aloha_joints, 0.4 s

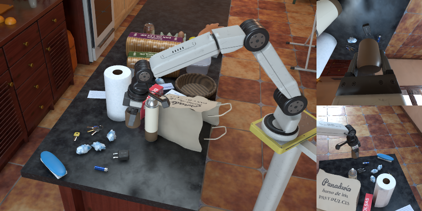R joints 24 33 81 -2 55 9, 618 -235 216, 18 -11 -98, 53 85 0, 46. Camera 1001 512 929, -43 -66 -62, -85 53 3
[0.424, 0.568, 1.413, -0.032, 0.955, 0.154, 0.68]

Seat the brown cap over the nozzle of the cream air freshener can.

[0.560, 0.395, 1.529, -0.008, 1.008, 0.018, 0.60]
